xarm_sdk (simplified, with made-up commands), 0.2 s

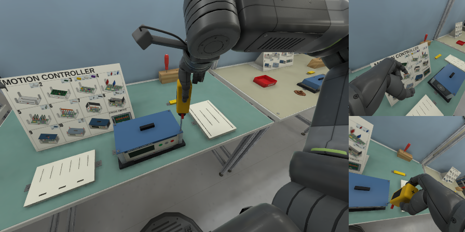R 385 -188 280, 3 0 -100, 91 -41 3, 36, tips 15 21 124, 23 72 125, 6 73 125, -11 43 56, -22 42 51. L 546 315 305, -22 -61 -77, -94 33 0, 30, tips 15 -15 124, 15 -78 126, 6 -44 74, -10 -40 66, -22 -38 59. Base. Camera 98 -30 501, 65 -29 -70, -38 -92 2
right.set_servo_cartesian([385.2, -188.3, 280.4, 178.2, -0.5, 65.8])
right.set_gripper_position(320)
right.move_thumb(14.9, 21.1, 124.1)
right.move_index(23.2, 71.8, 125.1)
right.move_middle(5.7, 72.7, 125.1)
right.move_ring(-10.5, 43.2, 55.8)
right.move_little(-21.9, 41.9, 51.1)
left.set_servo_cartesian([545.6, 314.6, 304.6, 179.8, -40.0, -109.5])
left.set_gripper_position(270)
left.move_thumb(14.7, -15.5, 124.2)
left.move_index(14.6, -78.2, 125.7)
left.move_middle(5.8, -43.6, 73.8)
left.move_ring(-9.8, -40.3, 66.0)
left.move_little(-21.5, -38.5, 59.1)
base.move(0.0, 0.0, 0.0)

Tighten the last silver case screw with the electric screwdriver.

right.set_servo_cartesian([384.4, -188.7, 275.0, 178.6, -0.3, 65.7])
right.set_gripper_position(186)
right.move_thumb(18.0, 53.0, 113.1)
right.move_index(22.3, 56.7, 121.1)
right.move_middle(5.7, 56.7, 120.1)
right.move_ring(-10.7, 43.3, 55.5)
right.move_little(-21.2, 41.6, 51.4)
left.set_servo_cartesian([545.6, 314.4, 305.0, 179.8, -40.0, -109.4])
left.set_gripper_position(269)
left.move_thumb(14.7, -14.9, 124.2)
left.move_index(14.5, -78.0, 125.7)
left.move_middle(5.8, -44.1, 73.2)
left.move_ring(-9.8, -40.4, 65.9)
left.move_little(-20.9, -38.8, 58.9)
